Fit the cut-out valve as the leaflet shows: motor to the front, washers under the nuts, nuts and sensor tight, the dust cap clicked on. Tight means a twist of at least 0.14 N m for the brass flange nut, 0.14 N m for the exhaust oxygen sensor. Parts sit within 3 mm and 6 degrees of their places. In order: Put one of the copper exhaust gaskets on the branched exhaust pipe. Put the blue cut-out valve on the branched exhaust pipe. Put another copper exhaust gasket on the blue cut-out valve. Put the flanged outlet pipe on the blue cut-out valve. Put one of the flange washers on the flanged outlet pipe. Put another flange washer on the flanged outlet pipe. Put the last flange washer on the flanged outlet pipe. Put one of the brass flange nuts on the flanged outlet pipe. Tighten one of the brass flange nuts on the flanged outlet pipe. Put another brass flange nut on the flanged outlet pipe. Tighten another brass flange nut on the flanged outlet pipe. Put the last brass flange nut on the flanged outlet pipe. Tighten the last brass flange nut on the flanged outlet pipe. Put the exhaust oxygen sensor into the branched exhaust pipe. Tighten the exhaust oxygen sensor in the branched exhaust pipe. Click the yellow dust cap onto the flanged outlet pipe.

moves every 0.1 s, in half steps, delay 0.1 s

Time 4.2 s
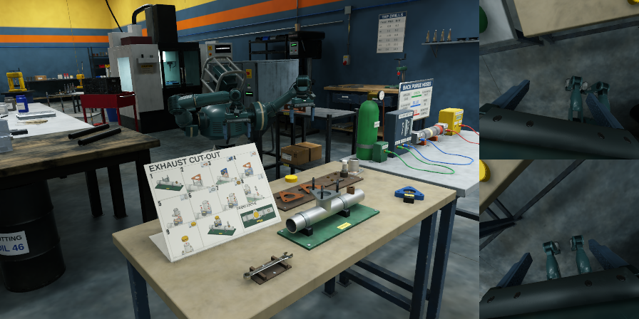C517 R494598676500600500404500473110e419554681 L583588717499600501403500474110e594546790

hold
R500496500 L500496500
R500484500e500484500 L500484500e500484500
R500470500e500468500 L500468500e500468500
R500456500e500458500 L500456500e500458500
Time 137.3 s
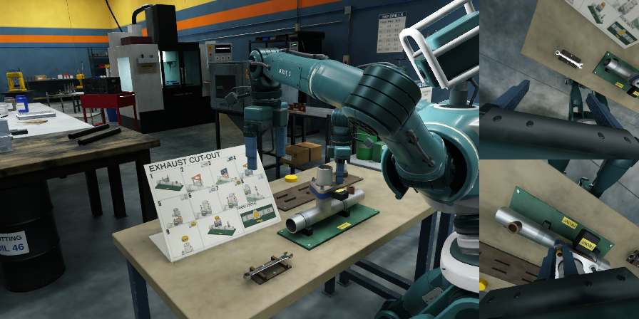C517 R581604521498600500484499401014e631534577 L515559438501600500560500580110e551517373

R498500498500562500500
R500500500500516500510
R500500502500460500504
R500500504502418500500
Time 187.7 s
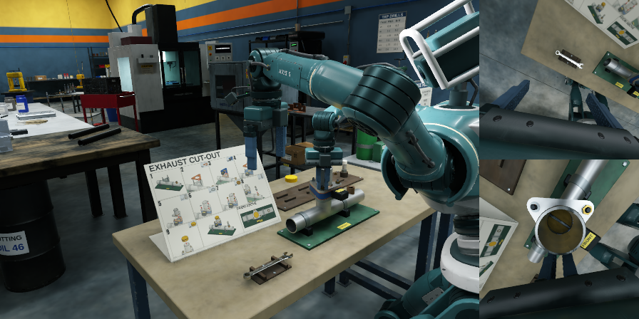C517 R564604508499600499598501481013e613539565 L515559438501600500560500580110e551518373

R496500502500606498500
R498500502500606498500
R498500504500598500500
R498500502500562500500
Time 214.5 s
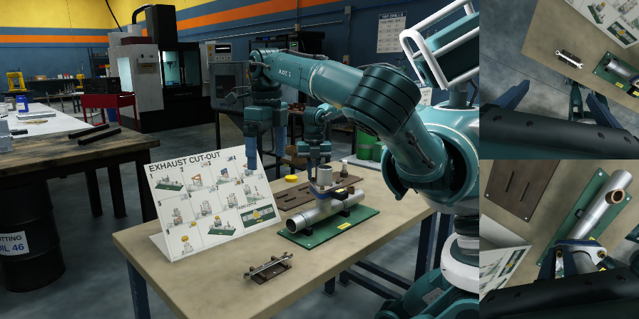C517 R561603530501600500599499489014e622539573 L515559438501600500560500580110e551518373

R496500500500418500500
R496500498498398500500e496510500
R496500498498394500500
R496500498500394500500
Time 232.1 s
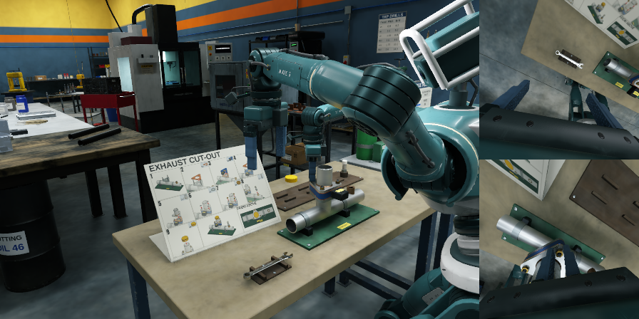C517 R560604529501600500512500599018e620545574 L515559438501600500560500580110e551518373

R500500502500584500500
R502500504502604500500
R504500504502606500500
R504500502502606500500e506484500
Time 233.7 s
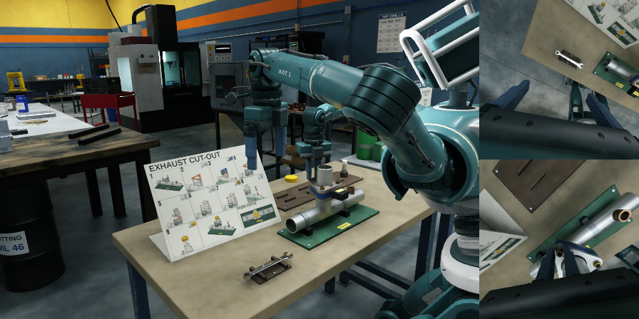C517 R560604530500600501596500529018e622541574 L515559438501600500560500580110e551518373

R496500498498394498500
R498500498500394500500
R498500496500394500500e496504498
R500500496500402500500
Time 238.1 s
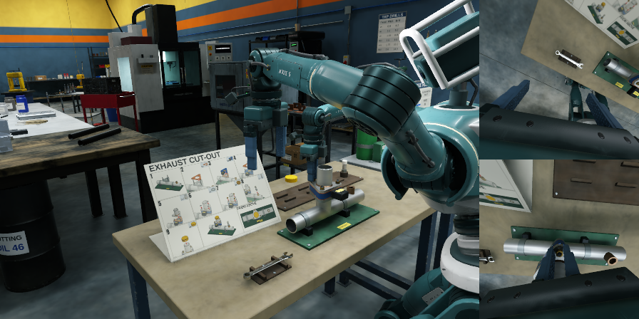C517 R560604530500600500547500588018e621545574 L515559438501600500560500580110e551518373

R498500498500438500500
R500500500500484500493e500494498
R502500502500540500500
R500500502500584500500
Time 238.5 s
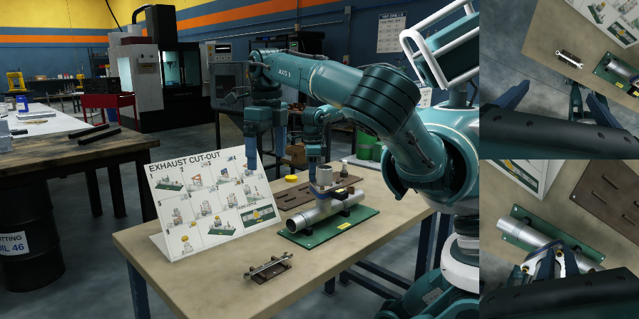C517 R560604529500600500517500599015e620546574 L515560438501600500560500580110e551518373

R502500504502602500500
R502500504502606500500
R502500504502606500500e504480498
R504500502500606500500
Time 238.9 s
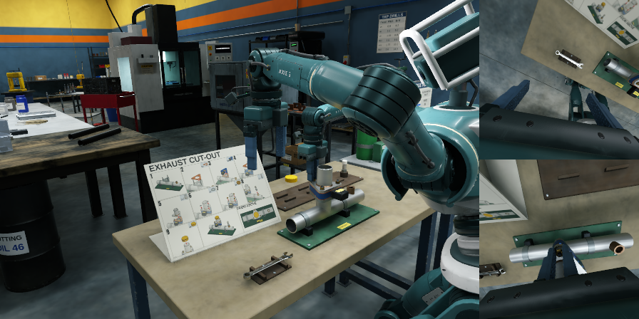C517 R560604530501600500579499561014e621544574 L515559438501600500560500580110e551518373

R504500502502606500500
R504500500502600500500
R502500500500562500500
R500500500500516500510
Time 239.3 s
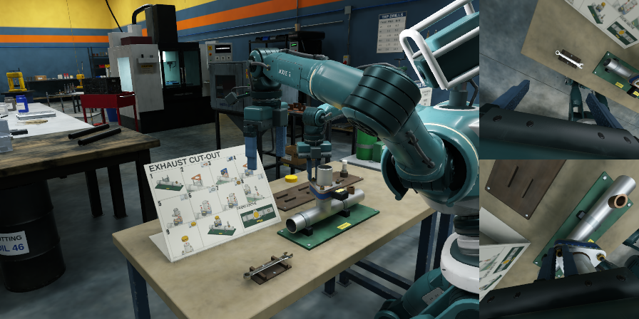C517 R561604530501600500600499492014e622541574 L515559438501600500560500580110e551518373

R498500500500460500504
R496500500500416500500
R496500500498398500500
R496500498498394500500e496510500
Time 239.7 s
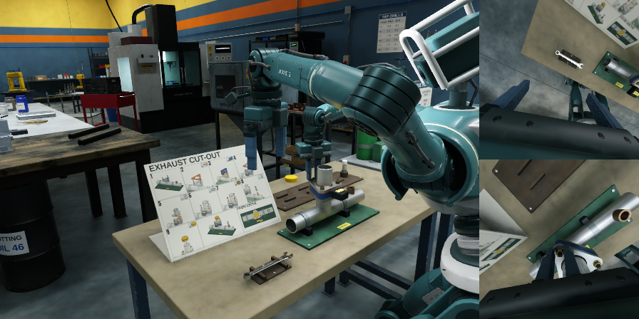C517 R560604530500600500596500529018e621542574 L515559438501600500560500580110e551518373

R498500498500394500500
R498500496500394500500
R498500496498394500500
R498500496498402500500
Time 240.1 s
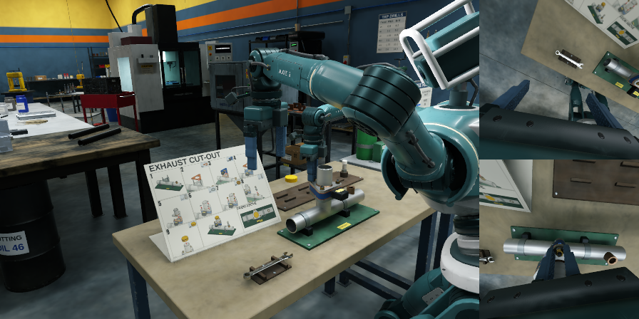C517 R560604530500600500547500588018e621544574 L515559438501600500560500580110e551518373

R498500498500438500500
hold
R500500500500496500500
hold
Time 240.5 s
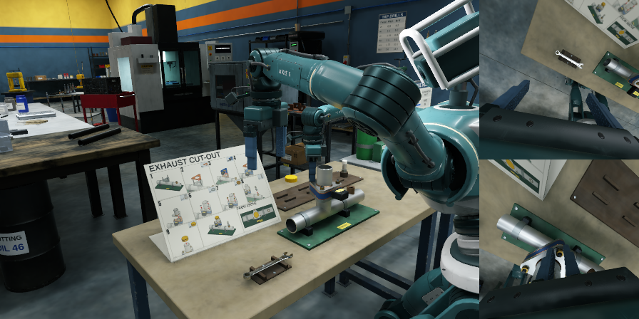C517 R560604529500600500512500599018e620546574 L515559438501600500560500580110e551518373

hold
R500500502500544500492e502486498
R502500504502588500500
R502500504502606500500
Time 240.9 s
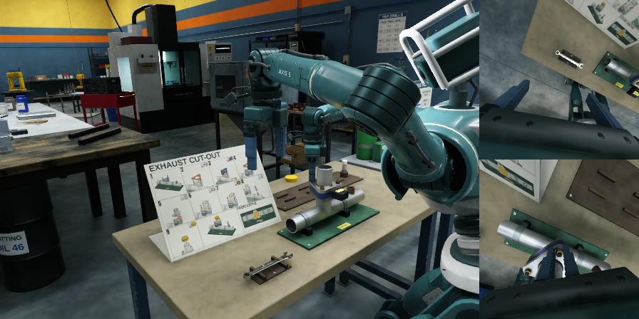C517 R560604529500600500532500595014e620545574 L515560438501600500560500580110e551518373

R502500502500606500500
R504500502500606500500
R504500502502606500500
R504498500502606500500e504482498
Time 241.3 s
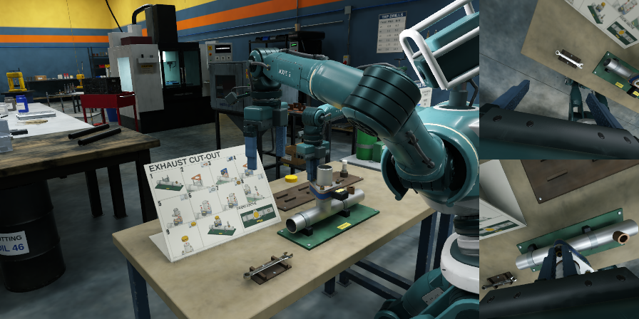C517 R560604530500600500590500544013e621543574 L515559438501600500560500580110e551518373

R504498500500598500500
R502498500500562500500
R500498500500516500505
R498498500500460500500
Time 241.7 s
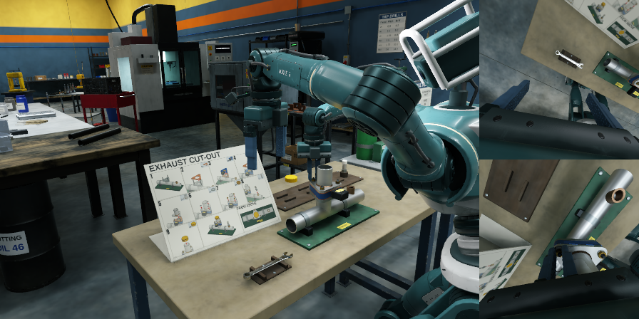C517 R561604530501600500599499489013e622541574 L515559438501600500560500580110e551518373

R496500500500416500500
R496502500500398500500
R498502498498394500500e496510500
R498500496498394500500
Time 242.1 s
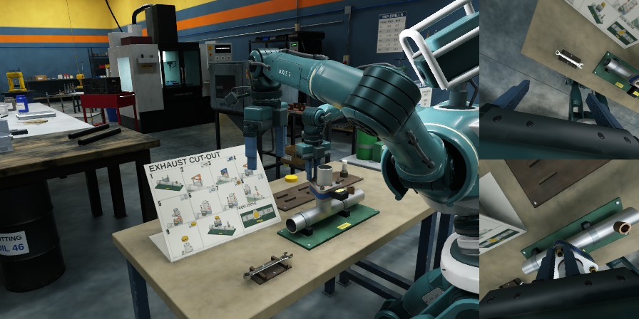C517 R560604530500600500588499547018e621543574 L515559438501600500560500580110e551518373

R496500496500394500500
R496500496500394500500
R498500498500402500500
R500500498500438500500
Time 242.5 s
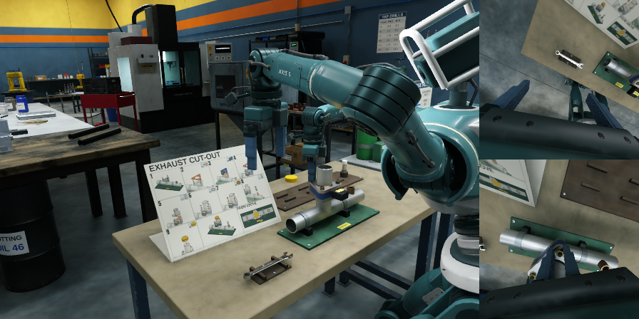C517 R560604529500600500530500595018e620545574 L515559438501600500560500580110e551518373

R502500500500484500493
R500500502500540500500e500492498
R502500504500582500500
R502500504500602500500
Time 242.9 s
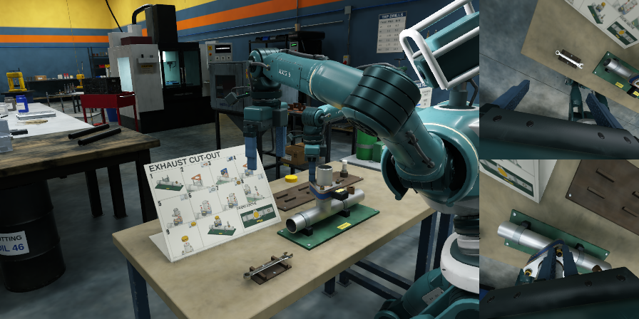C517 R560604529500600500532500595014e620546574 L515559438501600500560500580110e551518373

R502500504500606500500e502484498
R504500502502606500500
R504500502502606500500
R504500502500606500500
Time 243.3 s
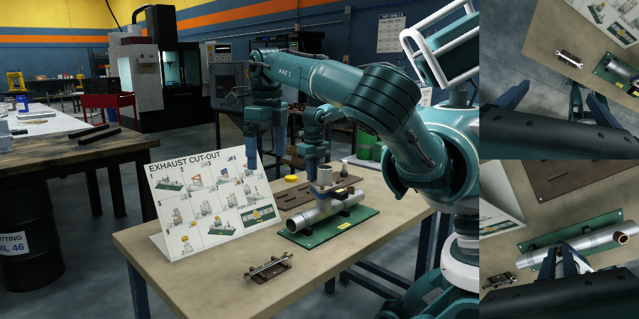C517 R560604530500600500590500544014e621543574 L515559438501600500560500580110e551518373

R504500500500600500500
R502500500500564500500
hold
hold
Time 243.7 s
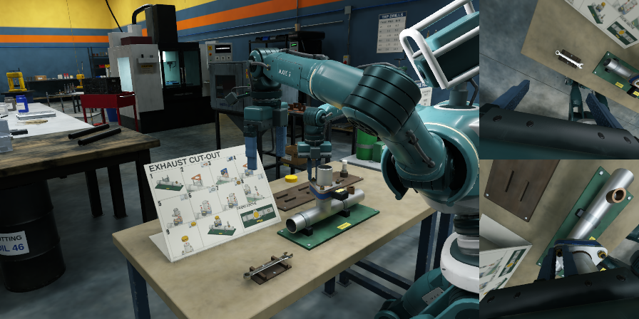C517 R561604530500600500600500490014e622541574 L515559438501600500560500580110e551518373

hold
R498500500500456498510e496498496
R496500500500414498504
R496500498500396500500
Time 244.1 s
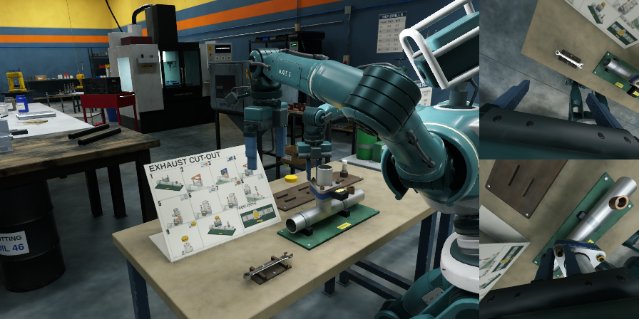C517 R561604530501600500599499510024e622541574 L515559438501600500560500580110e551518373

R496500498498394500500
R498500498498394500500
R496500498500394500500
R498500496500394500500e496506498
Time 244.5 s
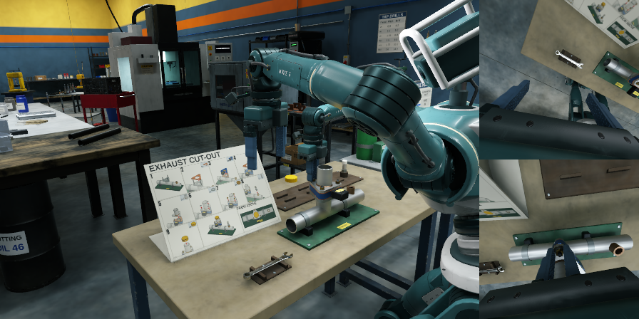C517 R560604530500600500564500577018e621544574 L515559438501600500560500580110e551518373

R498500496500400500500
R500500498500438500500
R500500498500480500489
R500500500500514500500
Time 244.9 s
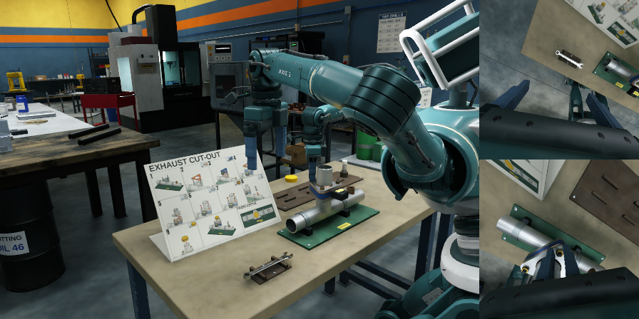C517 R560604529500600500512500599018e620546574 L515559438501600500560500580110e551518373

R500500502500534500500
R500500502500542500500
R500500502500544500500
R500500502500544500500
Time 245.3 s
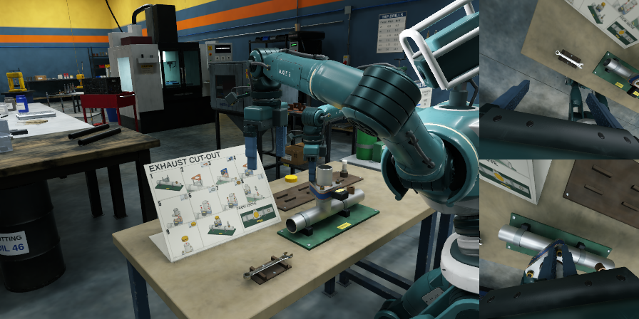C517 R560604529500600500535500594012e620545574 L515559438501600500560500580110e551518373

R500500502500540500500
R500500500500532500500
R500500500500522500500
R500500500500516500500
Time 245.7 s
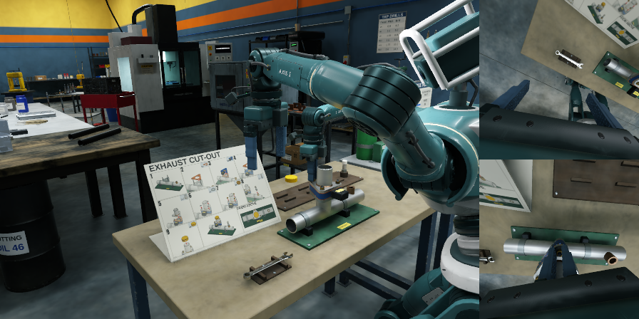C517 R560604530500600500557500582012e621545574 L515559438501600500560500580110e551518373

R500500500502516500500
R500500500500498500500
hold
hold
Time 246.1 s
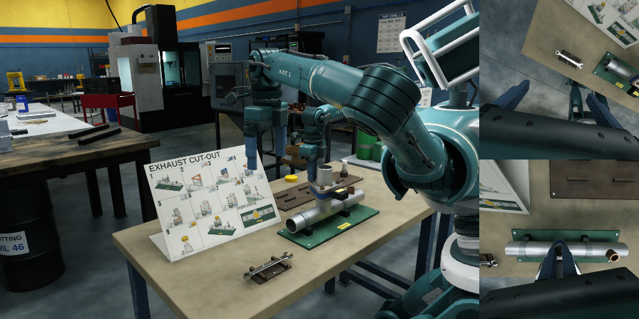C517 R560604530500600500560500580012e621545574 L515559438501600500560500580110e551518373

hold
hold
R500500500500512500500
R500500500500522500500
R500500500500518500500
